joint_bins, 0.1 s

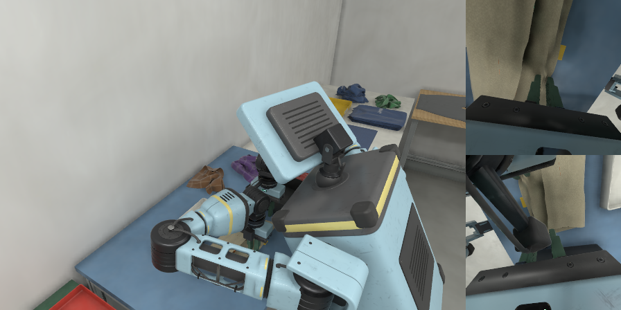R joints 152 27 -110 130 110 -68 4, 346 -83 83, 0 2 -100, 100 0 0, 24. L joints 124 20 -96 128 90 -84 18, 327 39 13, 0 1 -100, -100 0 0, 12. Torso joints 363. Base. Camera -28 707 821, 47 -72 -50, -84 -54 -1

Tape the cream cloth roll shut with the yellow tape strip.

128 128 128 128 128 128 128 56 128 128 128 128 128 128 128 21 128 128 128 128
